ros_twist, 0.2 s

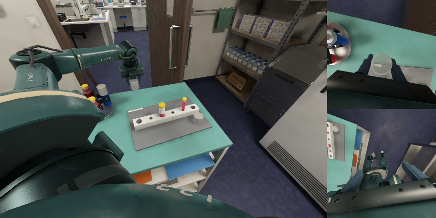R 310 -168 555, 0 0 -100, 0 -100 0, 110. L 448 601 167, 20 28 -94, 83 -55 1, 49. Base. Head 42 43. Camera 91 56 550, 54 49 -68, 67 -74 0

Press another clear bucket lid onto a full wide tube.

right_twist: {linear: {x: 0.000, y: 0.000, z: 0.000}, angular: {x: 0.00, y: 0.00, z: 0.00}}
right_gripper: {position: 0.110}
left_twist: {linear: {x: -0.150, y: 0.178, z: 0.051}, angular: {x: 0.01, y: 0.02, z: 0.24}}
left_gripper: {position: 0.038}
cmd_vel: {linear: {x: 0.000, y: 0.000}, angular: {z: 0.00}}
head: {pan: 0.00, tilt: 0.00}
